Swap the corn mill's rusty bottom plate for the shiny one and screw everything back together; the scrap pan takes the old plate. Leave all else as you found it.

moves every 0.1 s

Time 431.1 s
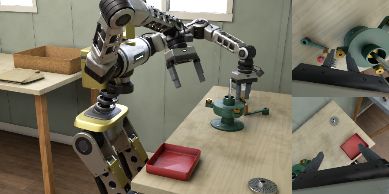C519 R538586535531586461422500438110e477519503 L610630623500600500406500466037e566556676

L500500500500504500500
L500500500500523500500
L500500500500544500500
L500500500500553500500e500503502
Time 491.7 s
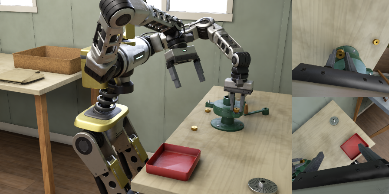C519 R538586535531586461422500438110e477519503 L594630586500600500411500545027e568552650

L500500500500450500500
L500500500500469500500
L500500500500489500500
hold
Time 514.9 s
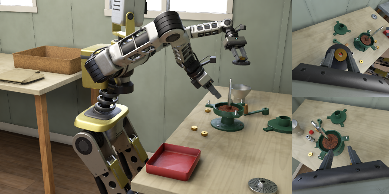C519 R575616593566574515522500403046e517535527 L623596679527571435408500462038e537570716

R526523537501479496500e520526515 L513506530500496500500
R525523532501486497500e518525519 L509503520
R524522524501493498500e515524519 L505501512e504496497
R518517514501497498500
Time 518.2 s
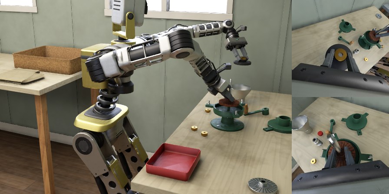C519 R593623610564571528540500408025e527549539 L626598687528571435408500460038e540569714

R499456500
R499456500
R500457500
R500458500
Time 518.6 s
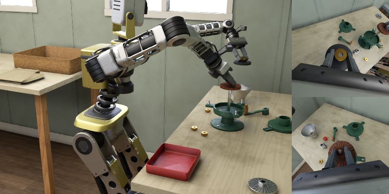C519 R593604610564571528540500408025e522539537 L626598687528571435408500460038e540569714

R499460498e489483496
R493469490501501499500e487483491
R486480481501504499500e485484484 L499498500
R478495468500510500500e482483481
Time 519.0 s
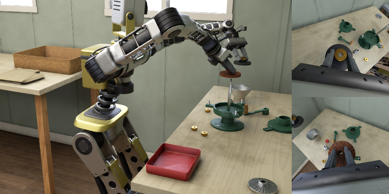C519 R590591606566571527538500407025e516532533 L626598687528571435408500460038e540569714

R472507458500516500500e480482482
R469515454500523500500e482483489
R469519453500529500500e487486498
R469521453500533500500e492491504
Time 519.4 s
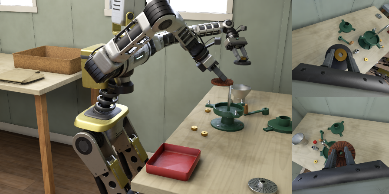C519 R579595589570571508511500401025e508524527 L626598687528571435408500460038e540569714

R469522453500534500500e496494507
R468523453500535500500e501497509
R468524454500535500500e504501509
R467525455500534500500e506504508
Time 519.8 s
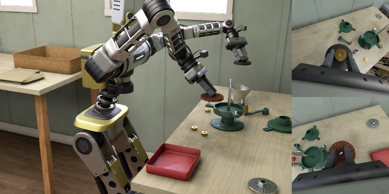C519 R564607566563571468455501411025e508523530 L626598687528571435408500460038e540569714

R466525455499535500500e509507506
R465525455499535500500e510510503
R465526456500535500500e510512498
R464526458500534501500e510515494
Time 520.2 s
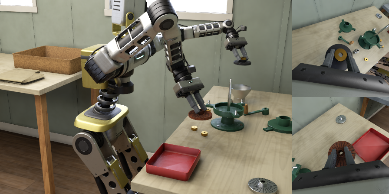C519 R549618546538571441416501446025e512527531 L626598687528571435408500460038e540569714

R464525459500534501500e509516489
R465525459499531500500e507518482
R466525460499526500500e505527468
R468524464500519500500e499535454
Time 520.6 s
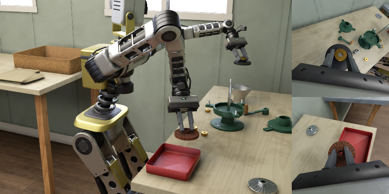C519 R534630528507571430401500490025e515536521 L626598687528571435408500460038e540569714

R472522467500513500500e493537452
R480516476500507500500e491531464
R488509486e491520475
R495503494e495510489
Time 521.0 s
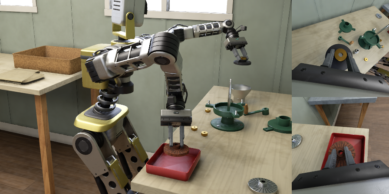C519 R525637517498571430400500502025e511549504 L626598687528571435408500460038e540569714

hold
hold
R500498501
hold
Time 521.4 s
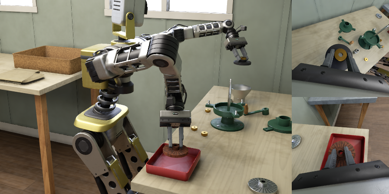C519 R524638517498571430400500502025e511550504 L626598687528571435408500460038e540569714

hold
hold
R499506500499500500500
R498515501e506519498
R498523501e506529494
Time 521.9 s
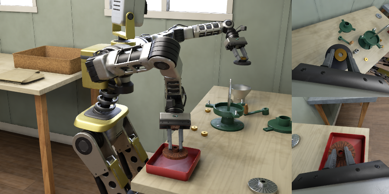C519 R524641517498571429400500502025e512554503 L626598687528571435408500460038e540569714

R498525500
R499520500
R500512501
R500505501
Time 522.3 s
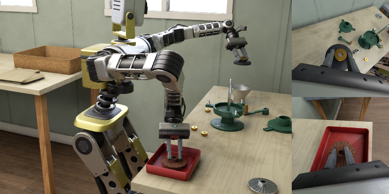C519 R524650517498571429400500502025e515562503 L626598687528571435408500460038e540569714

hold
hold
R499501500500500500520
hold
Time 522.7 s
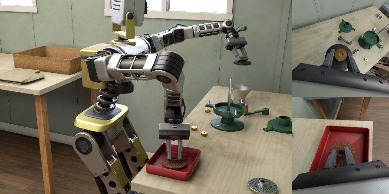C519 R524650517498571429400500502026e515563503 L626598687528571435408500460038e540569714

hold
hold
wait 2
R500494505
R501489510
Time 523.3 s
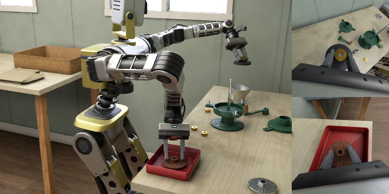C519 R524650518498571429400500502045e515562504 L626598687528571435408500460038e539569714

R503484514
R506481514
R520482507
R534485497500499500500
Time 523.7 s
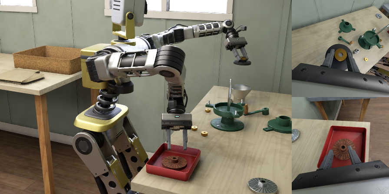C519 R528642523499571429400500502045e516558507 L626598687528571435408500460038e540569714

R542488489500497500500
R545490484500496500500
R546493482500496500500e499494501
R546494481500496499500e501497503
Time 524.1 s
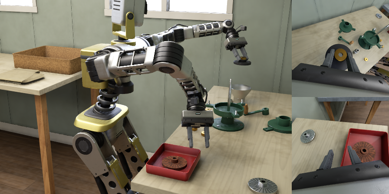C519 R548638516501571429400499497045e516555507 L626598687528571435408500460038e539569714

R546495480500495499500e501506499
R546496479500495500500e502514497
R545498478500495500500e504514500
R545499478500495499500e505518501
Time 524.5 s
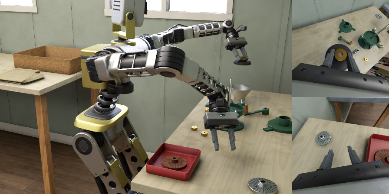C519 R568636507506571430400499491045e517559507 L626598687528571436408500460038e540569714

R544501477500496499500e506518504
R541504475500496499500
R534507475
R525511477
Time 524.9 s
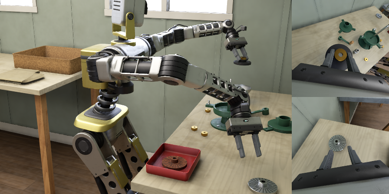C519 R584637498510571430401500486045e520567510 L626598687528571436408500460038e540569714

R514513483500499500500
R505511489
R500506495
R499502498
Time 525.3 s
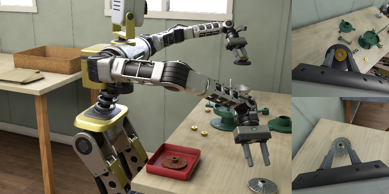C519 R590641491510571430401499485045e521572511 L626598687528571435408500460038e540569714

hold
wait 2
R500500500
R500500499
R501502495
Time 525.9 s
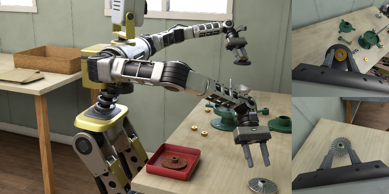C519 R590641491510571430401500485045e521572511 L626598687528571435408500460038e540569714

R502504490
R503509483
R503513478e498516497
R502516482e498518498
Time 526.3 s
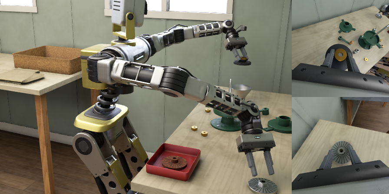C519 R591646483510571430401499485045e521576510 L626598687528571435408500460038e540569714

R501517490
R501513496
R500509499
hold
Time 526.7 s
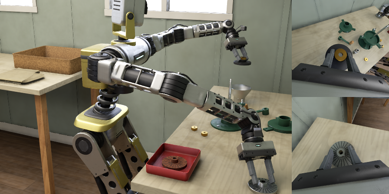C519 R591651481510571430401500485045e521581511 L626598687528571435408500460038e540569714

hold
hold
R500500500
R500500500500500500467
hold
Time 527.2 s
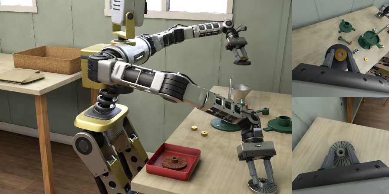C519 R591651481510571430401500485026e521582511 L626598687528571435408500460038e540569714

hold
hold
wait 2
R500492501
R500483503
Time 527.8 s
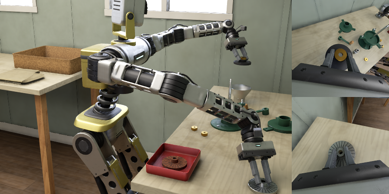C519 R591651481510571430401499485024e521581511 L626598687528571435408500460038e540569714

R500473514500498499500
R500467528500495499500
R501466538499491500500
R502468543499487500500e499473500
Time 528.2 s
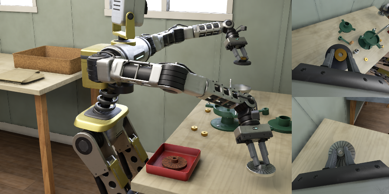C519 R592638492516571431403500477024e519572508 L626598687528571435408500460038e540569714

R502469546500482500500e497472499
R502470547500478500500e494474497
R503471549500475500500e494477498
R504472550500474500500e494478499
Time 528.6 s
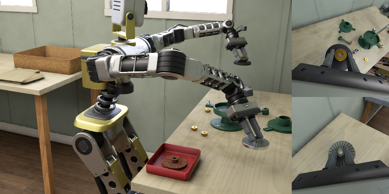C519 R592627510534571438412500452024e517560507 L626598687528571435408500460038e540569714

R503473551500474500500e495480501
R502473551500474499500e496482502
R502474551500474499500e496483503
R502474551500473500500
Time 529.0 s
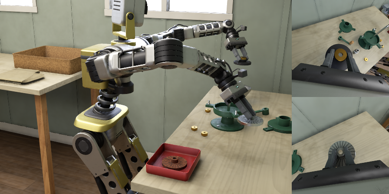C519 R594616533556571457439500421024e515552508 L626598687528571435408500460038e540569714

R501475552500473500500
R501475553500474500500
R500476553500474500500
R499476553500474499500e502490510
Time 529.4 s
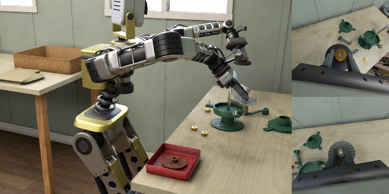C519 R594604560569571486480500402024e515547511 L626598687528571435408500460038e540569714

R499476553500474499500e503490512
R499478554500475500500
R499479554500476500500
R498480554500478499500
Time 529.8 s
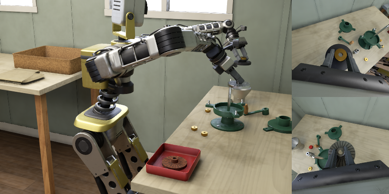C519 R594594584569571513519500402024e517545517 L626598687528571435408500460038e540569714

R497483553500482499500
R498488551500487500500
R498497542501492500500e510500527
R498506530e507501521
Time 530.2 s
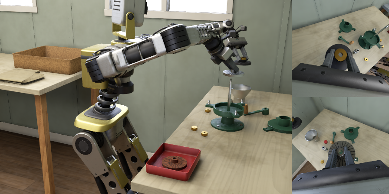C519 R594590606564571527539500408024e522545528 L626598687528571435408500460038e540569714

R499510514500499499500
R499509504
R499505500
hold
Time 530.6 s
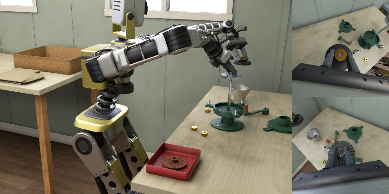C519 R593594610565571528540500408024e524546531 L626598687528571435408500460038e540569714

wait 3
R499498499
hold
R499498499
R499498499
hold
hold
R499500500
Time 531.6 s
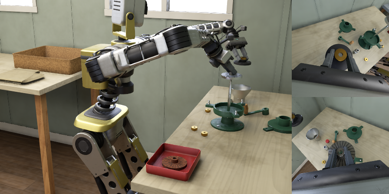C519 R593594610565571528540499408024e524546531 L626598687528571435408500460038e540569714

R499503500
R499509501
R499515500
R499525500
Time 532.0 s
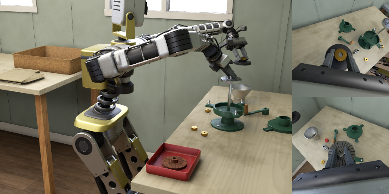C519 R593600610565571528540499408024e524548531 L626598687528571435408500460038e540569714

R499534500
R499538500
R499538500
R499538500e506519504
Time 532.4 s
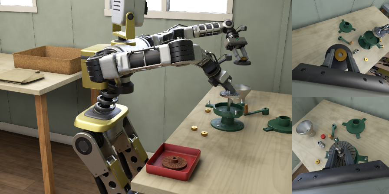C519 R593615610565571528540499408024e527557532 L626598687528571435408500460038e540569714

R499538500e505520503
R499533500e504520502
R499527500e503518502
R499518500e502512502
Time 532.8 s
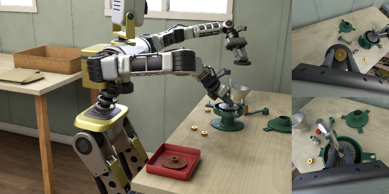C519 R593632610565571528540499408024e529566533 L626598687528571435408500460038e540569714

R499511500e501507501
hold
R499500499
hold
hold
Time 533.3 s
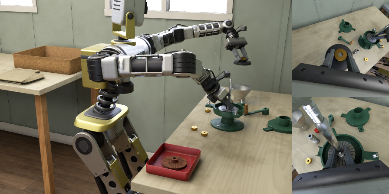C519 R593634610565571528540500408024e530568534 L626598687528571435408500460038e540569714

R500500500500500500522
hold
hold
hold
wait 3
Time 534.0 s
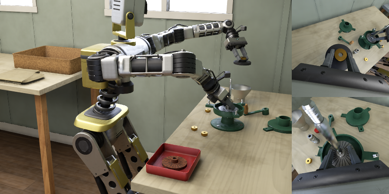C519 R593634610565571528540500408046e530568534 L626598687528571435408500460038e539569714

R494494497
R487486494
R479477487
R472471479500501501500 L499498499
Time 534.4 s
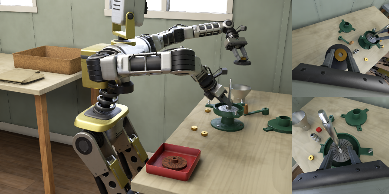C519 R588628607565571528540500408046e528563529 L626598687528571435408500460038e540569714

R469471471499503503500 L497497493
R469474464498504505500 L494496485
R470476460497505506500 L488493473499502500500
R471477458497505507500 L483491462499506500500
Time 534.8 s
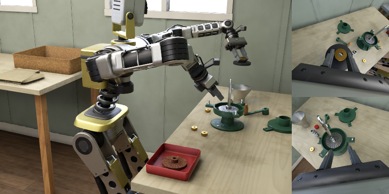C519 R576618594562574524536500407046e519551515 L624597682528571435408500460038e537570715

R471479456497506508500 L481491456500509500500
R472480455498506508500 L480491454500511500500
R473480455498506508500 L479491454500512500500
R473481455498506508500e460486472 L479491454499513500500
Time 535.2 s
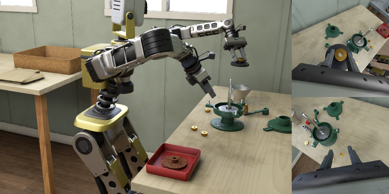C519 R564608575555582516528500404046e504544500 L616594663518571432404500474038e537569715

R473481455498506508500 L479492454499513500500
R473482454498506508500 L479492454500513500500e510493492
R473482454498505508500 L479492453500513500500e512489490
R475482456498504507500 L479493454500513500500
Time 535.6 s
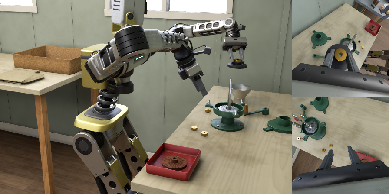C519 R550599553546588509518500402046e485541488 L605591639503571430400500496038e542567712

R479485463499503505500 L479494455499513500500
R483488470500502503500 L479495455499512500500
R488492479 L480497456500510500500
R493495487 L481500458500508500500
